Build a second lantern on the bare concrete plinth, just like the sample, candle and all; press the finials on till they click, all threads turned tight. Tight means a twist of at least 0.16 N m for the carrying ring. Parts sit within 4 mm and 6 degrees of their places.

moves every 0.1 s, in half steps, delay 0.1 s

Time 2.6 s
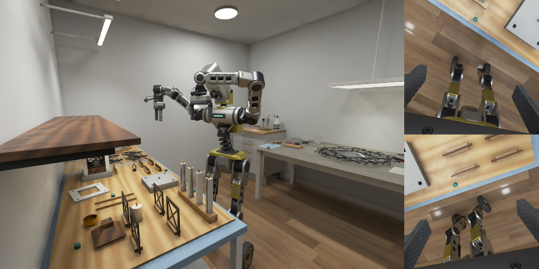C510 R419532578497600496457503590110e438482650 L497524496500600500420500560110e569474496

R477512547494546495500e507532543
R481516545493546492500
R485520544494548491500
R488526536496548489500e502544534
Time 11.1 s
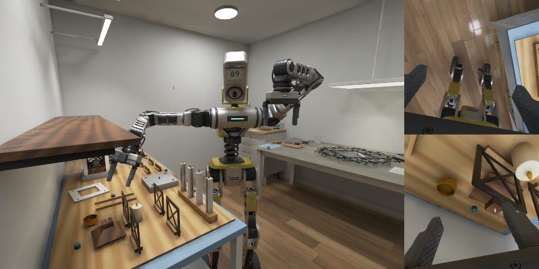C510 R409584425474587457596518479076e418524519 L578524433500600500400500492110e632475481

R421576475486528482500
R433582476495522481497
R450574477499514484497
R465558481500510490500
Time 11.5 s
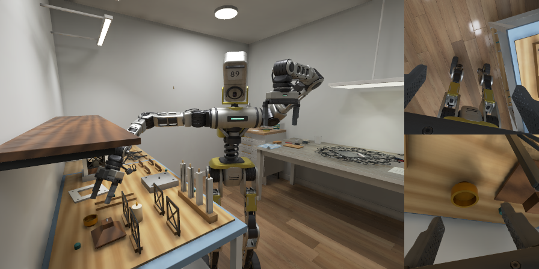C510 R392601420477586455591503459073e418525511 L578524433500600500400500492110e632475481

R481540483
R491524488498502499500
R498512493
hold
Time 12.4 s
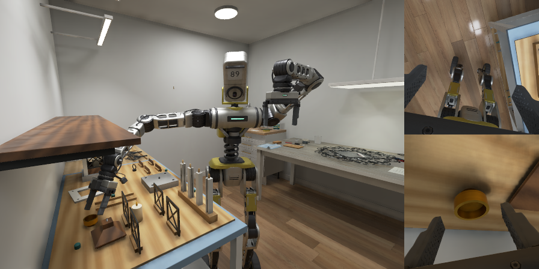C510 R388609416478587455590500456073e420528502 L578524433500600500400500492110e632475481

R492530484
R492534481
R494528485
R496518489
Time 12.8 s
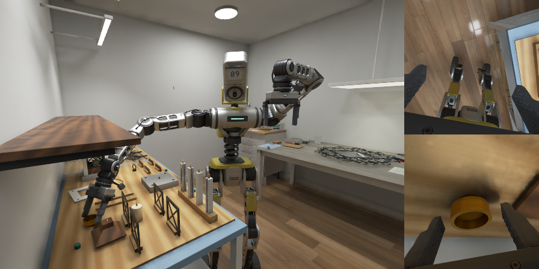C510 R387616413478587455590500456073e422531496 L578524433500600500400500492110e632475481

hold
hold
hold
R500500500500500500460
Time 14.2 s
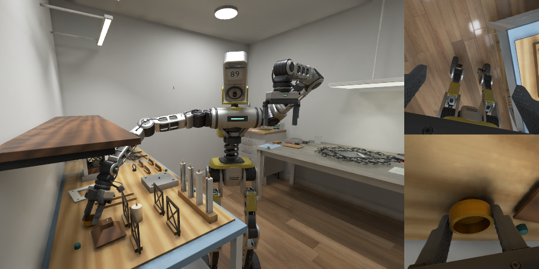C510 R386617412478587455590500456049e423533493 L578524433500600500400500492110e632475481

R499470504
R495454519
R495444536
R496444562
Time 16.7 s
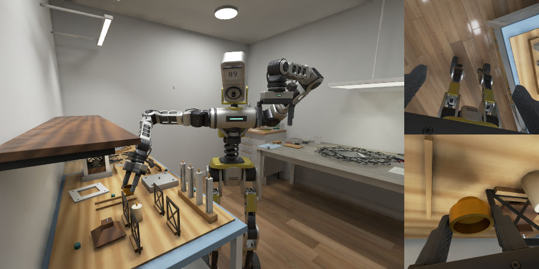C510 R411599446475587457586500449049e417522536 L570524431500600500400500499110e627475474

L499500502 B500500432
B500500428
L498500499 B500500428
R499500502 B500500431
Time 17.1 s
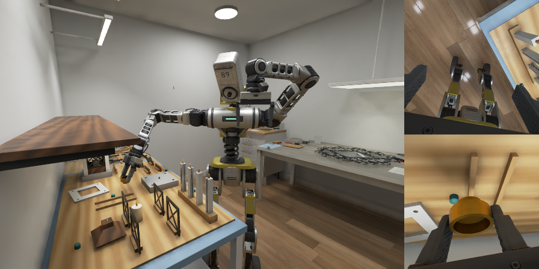C510 R395599476467587463574500433049e420522562 L547524428500600500402500520110e612475459

B500500437
B500500445
R501500498 B500500456
L503500500 B500500470
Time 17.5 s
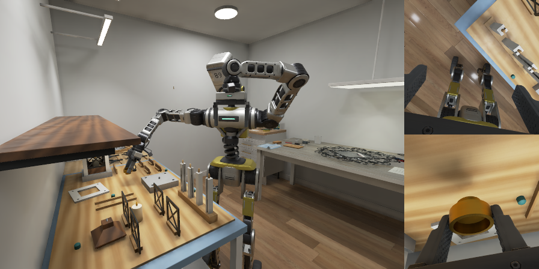C510 R386600507460587470560500420049e427522587 L526524430500600500408500538110e596475448

B500500484
R501498496 L504500498
hold
hold
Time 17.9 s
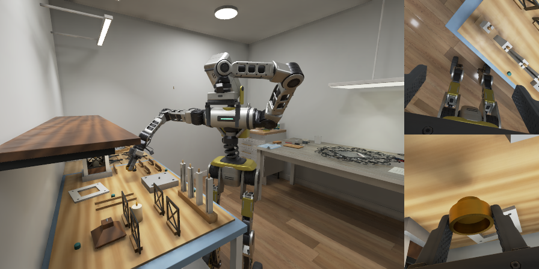C510 R384600517458587472555500416049e430522593 L520524432500600500410500544110e591475445

hold
R500500500
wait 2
R514498498501508498500
R532498494501520496500
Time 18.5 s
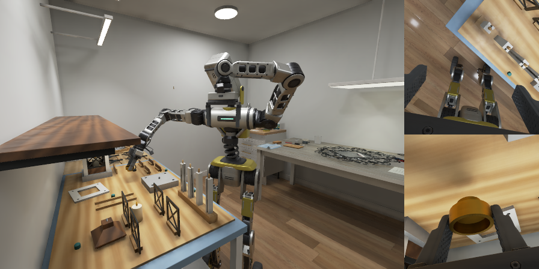C510 R384600516458587472555500416049e430522593 L520524432500600500410500544110e591475445

R560496488502538494500
R585494481503554492500
R597492481504562495500
R600492481502566497500
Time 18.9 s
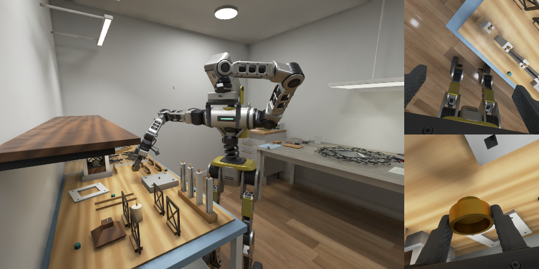C510 R397599514456589485530499405049e427523588 L520524432500600500410500544110e591475445

R605494481503568500500
R606494483503566502500
R596496483502560507500
R579502485504550508500e483520390
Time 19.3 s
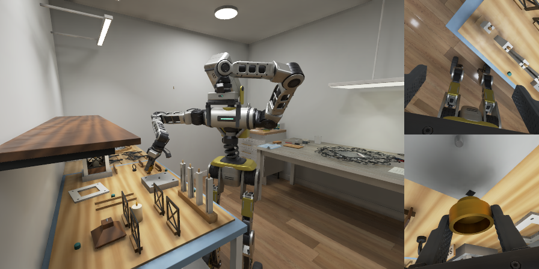C510 R419597509455589508481500402049e419528569 L520524432500600500410500544110e591475445

R553512490504532505500
R526520495500516503500
R512526501
R504522501
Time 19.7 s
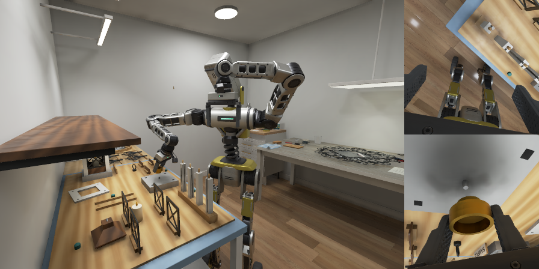C510 R431599507455586522457500410049e417532552 L520524431500600500410500544110e591475445

R500512500
hold
R500500500
hold
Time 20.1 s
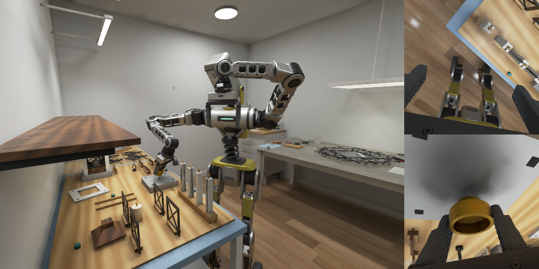C510 R432602507455587522456500410049e417533551 L520524432500600500410500544110e591475445

hold
R498506499
R498516499
R500520500
R501520498
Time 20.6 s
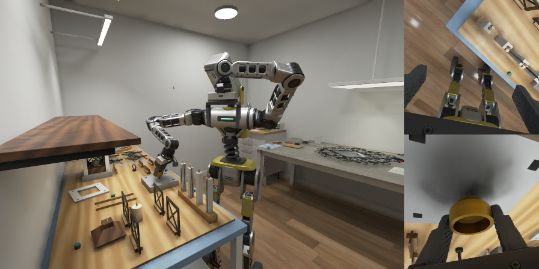C510 R432605507455587522456500410049e417534551 L520524432500600500410500544110e591475445

R501520498
R500516500
R500508500
hold
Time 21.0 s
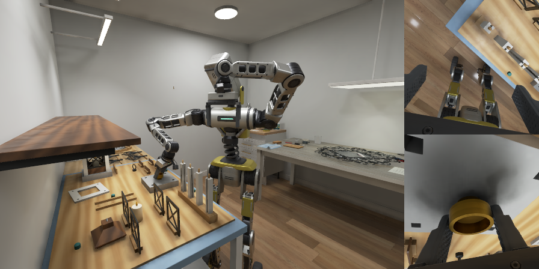C510 R432608507455586522456500410049e417535550 L520524432500600500410500544110e591475445

hold
R500500500
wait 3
R500500500500500500517
hold
hold
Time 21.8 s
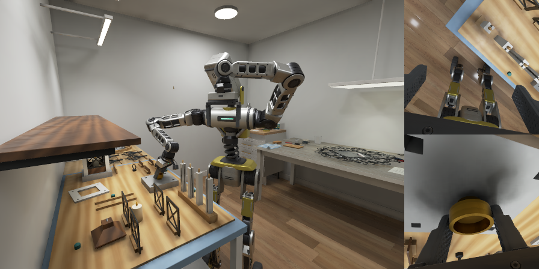C510 R432608507455587522456500410061e417535550 L520524432500600500410500544110e591475445

hold
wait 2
R507488498 L514506498500496500500
R514474491 L532514497500492500500
R521456476501496498500 L562524494500486500500
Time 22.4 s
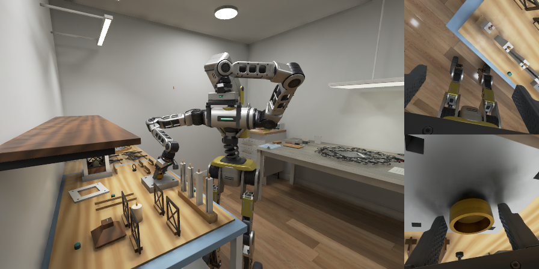C510 R432607507455587522456500410066e417535550 L521525432500600500410500543110e592475445

R520444457502490494500 L586534493500478500500
R513444430503478490500 L600540491500474500500e595520507
R504450405502468487500 L606542490500474500500e598524514
R499456396502464484500 L606542490500474500500e598534517
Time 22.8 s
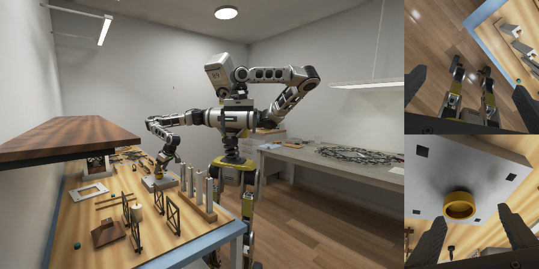C510 R436596497457588519465502407066e417533543 L538532430500600500404500529110e609478445

R497462395501462486497 L606544490501474498500e597546518
R497472388500460487500 L606544490501474498500e594566516
R497480382500458487500 L606544490501474498500e593578520
R499492379500456487500 L603542490501474498500
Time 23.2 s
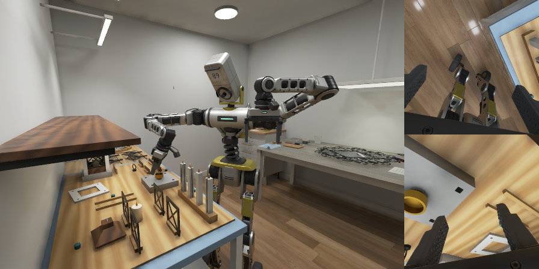C510 R436588473463593508493506400063e419529530 L562541428499600500400499509110e631489449

R498502378498456489500 L597540491501476498500
R497510382497456490500 L583534493498480499500
R497516385494456491500 L565526494498484499500
R499518389493458492500 L544516495500488497500
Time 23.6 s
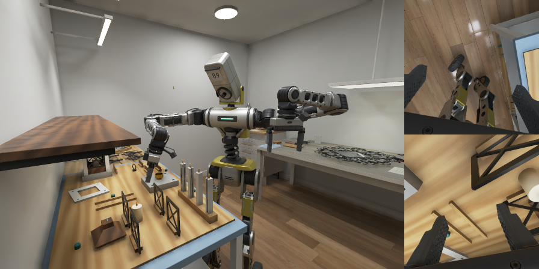C510 R435588447471596498526506404063e425529515 L582550426499600500400499491110e647506456

R499522396495462494500 L527510498
R496526419495470496500 L511504498501498498500
R493530447496480499500
R492528471497490500500 L500500500
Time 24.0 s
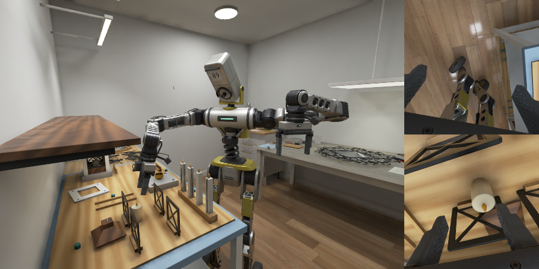C510 R435592425478597488552501415063e434532503 L589553425500600500401500486110e651512459

R493524490
R497514498
hold
hold
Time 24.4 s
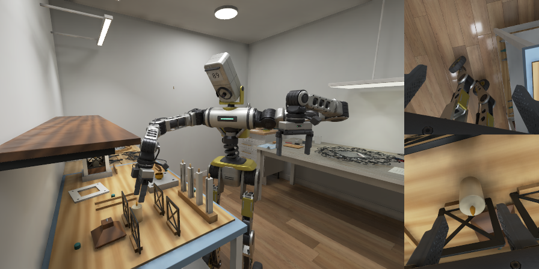C510 R434597421479597486556500417063e437534500 L589553425500600500401500485110e651512459

hold
R497510500
R497522498
R495534494
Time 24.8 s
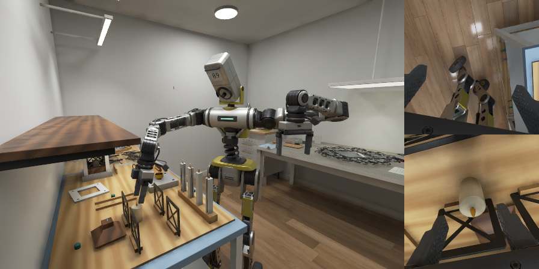C510 R433598421479597486556500417063e437534500 L589553425500600500401500485110e651512459

R492542491
R490544493
R492540494
R492528497
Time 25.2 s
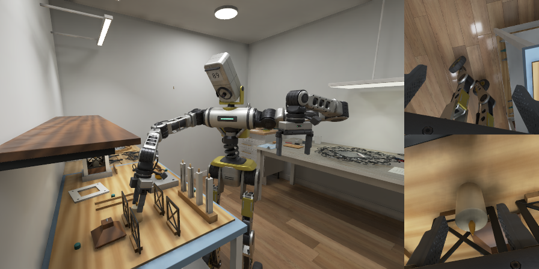C510 R432607420479597486556500417063e440539498 L589553425500600500401500485110e651512459

R497516498
R498506499
hold
hold
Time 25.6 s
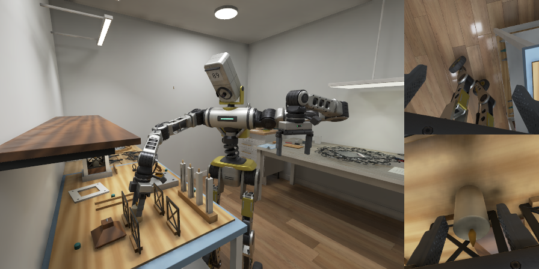C510 R431610419479597486556500417063e441541497 L589553425500600500401500485110e651512459

R500500500500500500460
R500500500500500500460
R500500500500500500460
R500500500500500500490
R500500500500500500490
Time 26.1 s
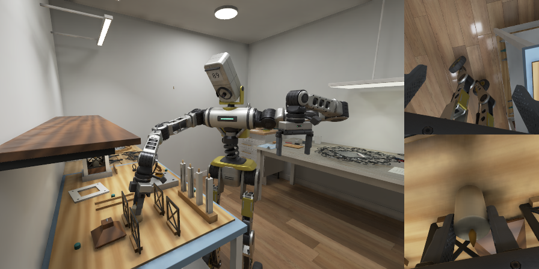C510 R431610419479597486556500417039e441541497 L589553425500600500401500485110e651512459

R500500500500500500490
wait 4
R500484500
R500468503
R499452522
R501442546
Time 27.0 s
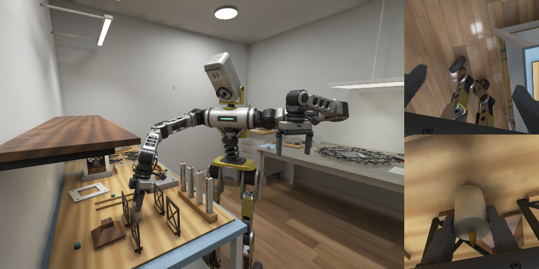C510 R431606420479597485556500417039e440539498 L589553425500600500401500485110e651512459

R501440571e439458564
R502444590e438462578
R501450598
R501454598
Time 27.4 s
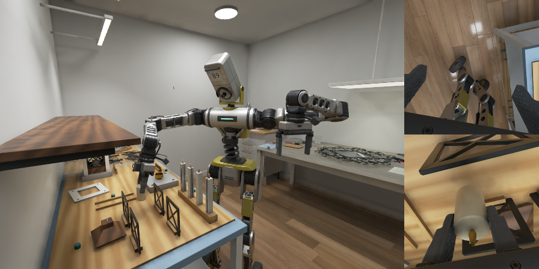C510 R431593436478596485556499417039e428532512 L589553425500600500401500485110e651512459

R501464604
R502472610
R503484615
R502494617
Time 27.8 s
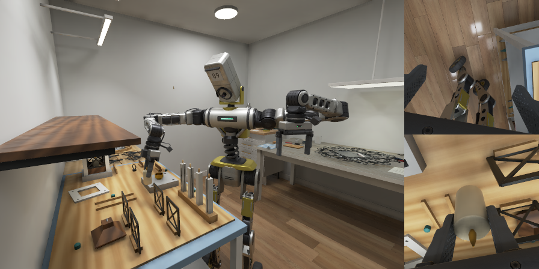C510 R432586459478596485556499417039e419528532 L589553425500600500401500485110e651512459

R502500617
R501502614
R503502612
R502502610
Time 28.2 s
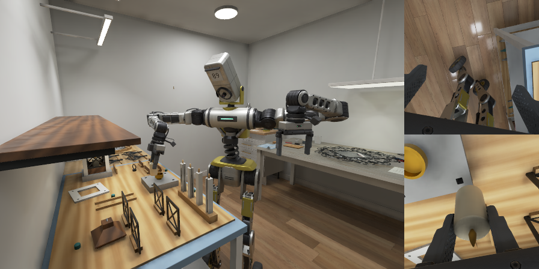C510 R432585484478596485556499417039e417527556 L589553425500600500401500485110e651512459

R503502595
R502504577
R500514550
R499522527
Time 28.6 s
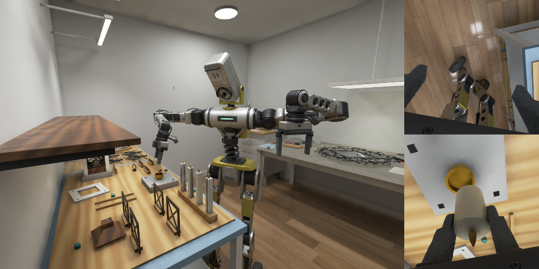C510 R433586503479597485556500417039e422525578 L589553425500600500401500485110e651512459

R500524510
R500522503
R500512500
hold
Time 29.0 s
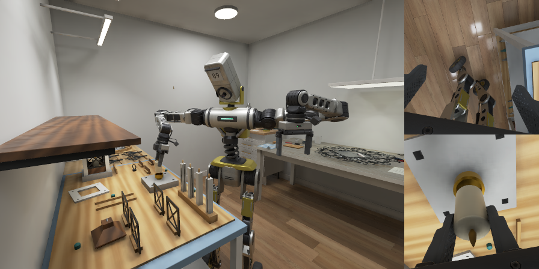C510 R433591505479597486556500417039e423524581 L589553425500600500401500485110e651512459

hold
R500508500
R500518500
R500522500
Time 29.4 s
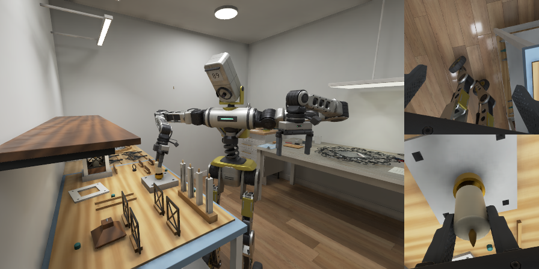C510 R433592505479597486556500417039e423525581 L589553425500600500401500485110e651512459

R501522498
R500520500
R500516500
R500510500
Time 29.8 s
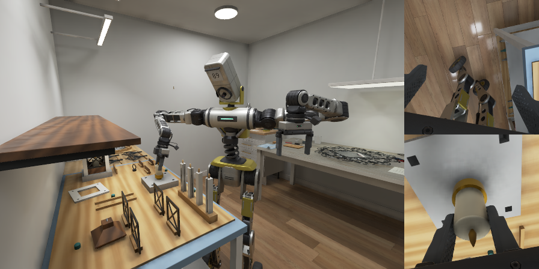C510 R433597505479597486556500417039e422525579 L589553425500600500401500485110e651512459

hold
hold
R500502500500500500516
hold
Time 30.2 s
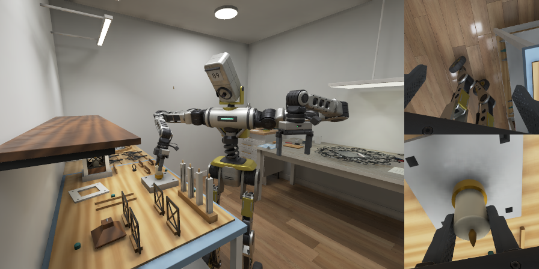C510 R433598505479597485556500417039e422525579 L589553425500600500401500485110e651512459

hold
hold
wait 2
R503486502
R506468505
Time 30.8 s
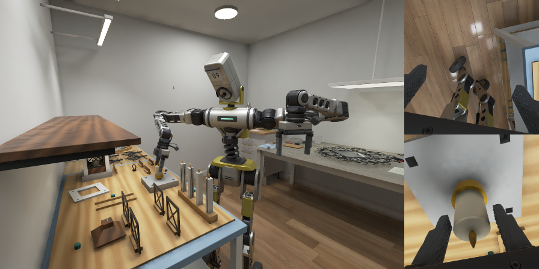C510 R433598505479597486556500417055e422525579 L589553425500600500401500485110e651512459

R512446507
R520432503
R536436482502500497500
R549448455505500494497
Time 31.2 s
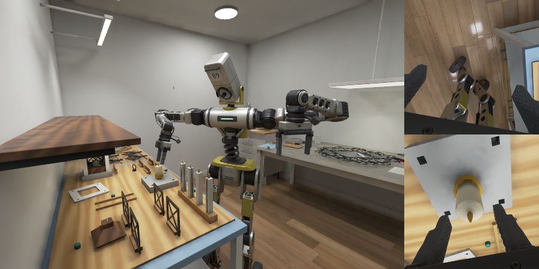C510 R437585506479597485556500417055e423524582 L589553425500600500401500485110e651512459

R561456433506500492500e463500384
R568460424507500490500e470490364
R572460422507500490500e485488361
R573460420507500490500e500486364 Le500502500
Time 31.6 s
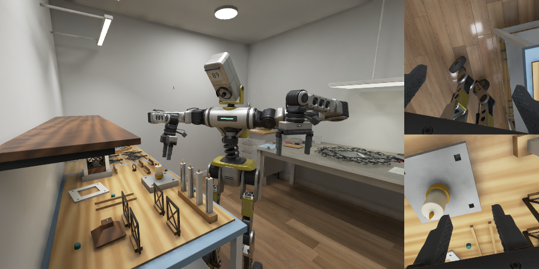C510 R450575491485598490556500417052e417524559 L589553425500600500401500485110e651512459

R572462422506500489500e513484374
R571466423504500491497e523484384
R573470420504500491500e533484387
R574476418506498489500e541488393
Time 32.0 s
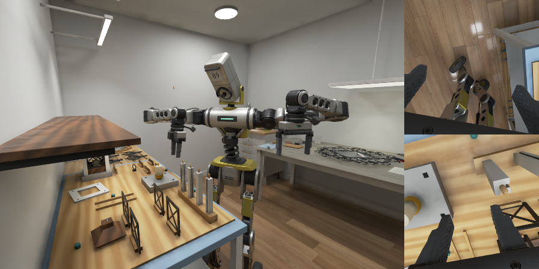C510 R466567474492600495556500417049e419520531 L589553425500600500401500485110e651512459

R574486418506498489500e548494401
R569496422504500491500e552496412 Le501510498
R553510440503500492500
R533520463
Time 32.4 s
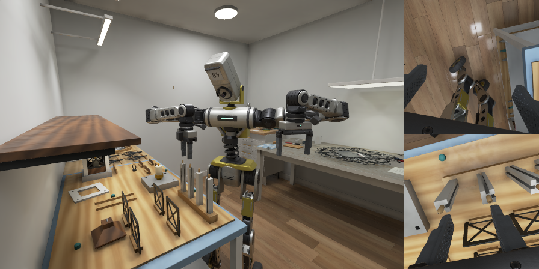C510 R482565457499600500556500417049e430518508 L589553425500600500401500485110e651512459

R515524484500500497500
R504522495
hold
R499504502
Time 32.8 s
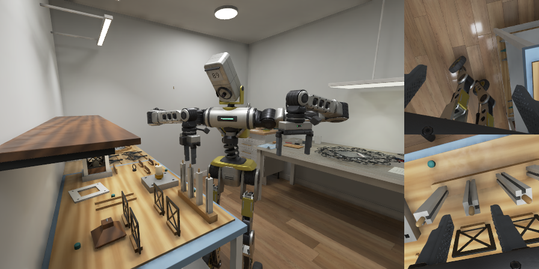C510 R485569453500600500556500417049e433521503 L589553425500600500401500485110e651513459

hold
hold
R498516499
R500532497
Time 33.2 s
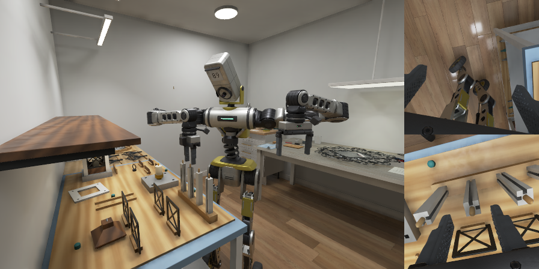C510 R485570453500600500556500417049e433521504 L589553425500600500401500485110e651513459

R501546498
R500554500
R500556500
R500552500
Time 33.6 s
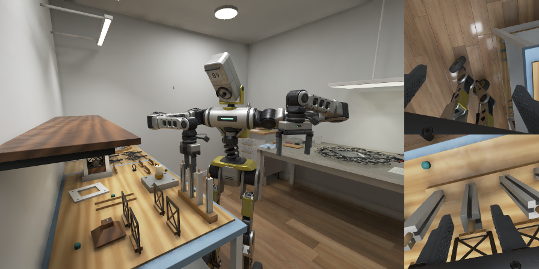C510 R485580453500600500556500417049e433526504 L589553425500600500401500485110e651513459

R500542500
R500526500
R500512500
hold
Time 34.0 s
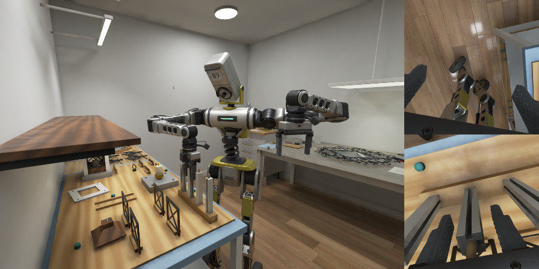C510 R485588453500600500556500417049e433530504 L589553425500600500401500485110e651513459

hold
R500500500500500500460
R500500500500500500460
R500500500500500500472
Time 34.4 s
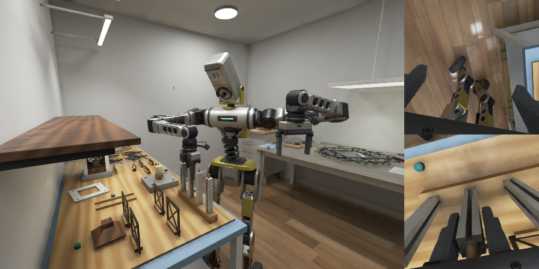C510 R485588453500600500556500417022e433530504 L589553425500600500401500485110e651513459

hold
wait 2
R500484500
R500464500
R497442500
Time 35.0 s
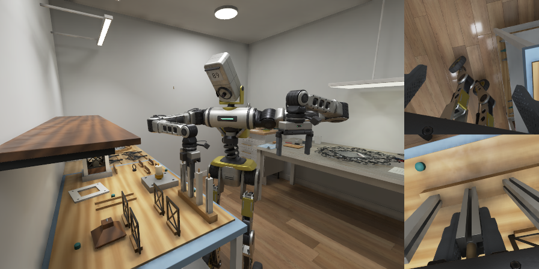C510 R485586453500600500556500417022e433530504 L589553425500600500401500485110e651513459

R490432503
R460444510
R427466517
R402482523
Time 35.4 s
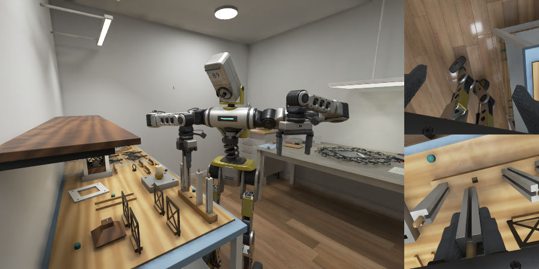C510 R479574454500600500556499417022e431524506 L589553425500600500401500485110e651513459

R392490526
R393494532
R397496537
R397496547
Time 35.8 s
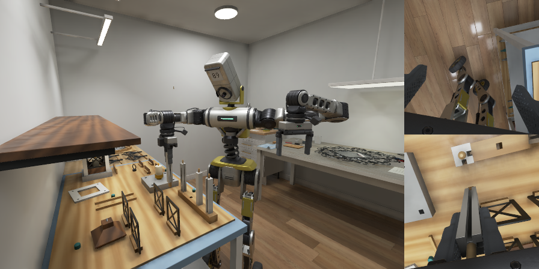C510 R456572461501600500556499417022e422523522 L589553425500600500401500485110e651513459

R397498560e479494590
R402498573
R413498582
R426500587502500501500
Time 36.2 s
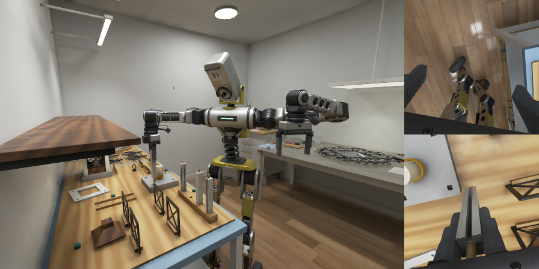C510 R434571475501600499556499417022e417523542 L589553425500600500401500485110e651513459

R434500590
R441500594
R447500596
R455500589
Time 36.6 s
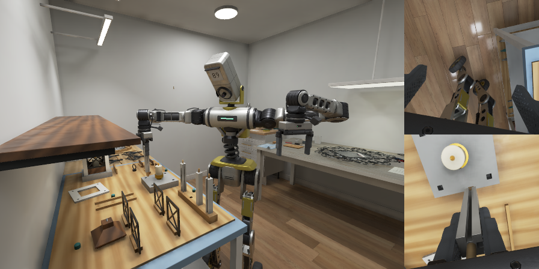C510 R420571495500600500556500417022e418523565 L589553425500600500401500485110e651513459

R462504574
R474512548
R485520526
R494524511
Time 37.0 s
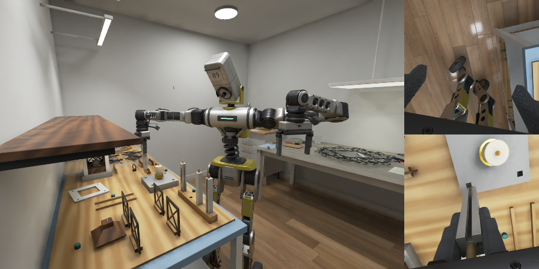C510 R412573509500600500556500417022e423523580 L589553425500600500401500485110e651513459

R500522503
R500514500
hold
hold
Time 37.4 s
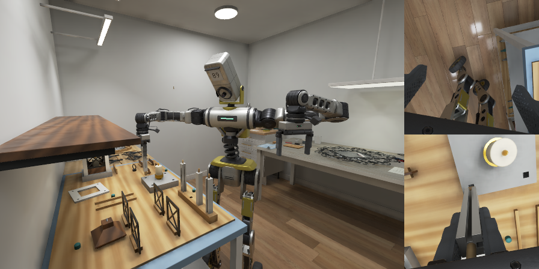C510 R412577510500600500556500417022e423523581 L589553425500600500401500485110e651513459

hold
R500506500
R501514498
R501524498
R500528500
